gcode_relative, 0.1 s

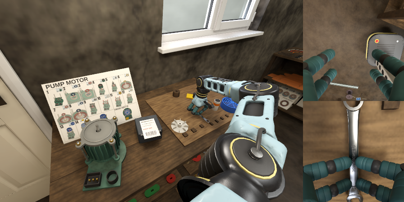R 288 -701 18, -1 0 -100, 36 93 0, 3, tips 19 -10 109, 19 10 109, -19 11 109, -19 -10 109. L 303 399 242, 0 0 -100, 0 -100 0, 56, tips 19 36 131, 19 -36 131, -19 -37 131, -19 36 131. Base. Head -49 37. Camera 108 -67 574, 52 -60 -61, -76 -65 0

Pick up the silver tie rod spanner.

T1 G91 G1 X0.3 Y0.0 Z4.7 A0.0 B0.0 C0.0 S0.0
T2 G91 G1 X0.0 Y0.0 Z0.0 A0.0 B0.0 C0.0 S56.2
